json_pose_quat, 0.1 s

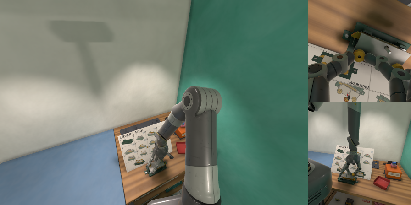R 444 27 78, 0 0 -100, -57 82 0, 18, tips 0 -22 176, 30 106 171, 0 19 177, -30 107 171. Base. Camera 28 143 906, 82 -13 -56, -15 -99 0
{"arm": {"position": [0.444, 0.027, 0.078], "rotation": [0.002, -0.298, 0.955, 0.000], "gripper": 0.018, "thumb": [0.000, -0.022, 0.176], "index": [0.030, 0.106, 0.171], "middle": [0.000, 0.019, 0.177], "ring": [-0.030, 0.107, 0.171]}, "base": [0.000, 0.000, 0.000]}

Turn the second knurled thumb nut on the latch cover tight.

{"arm": {"position": [0.443, 0.027, 0.078], "rotation": [0.002, -0.097, 0.995, -0.001], "gripper": 0.015, "thumb": [0.000, -0.023, 0.176], "index": [0.030, 0.112, 0.167], "middle": [0.000, 0.018, 0.177], "ring": [-0.030, 0.105, 0.172]}}
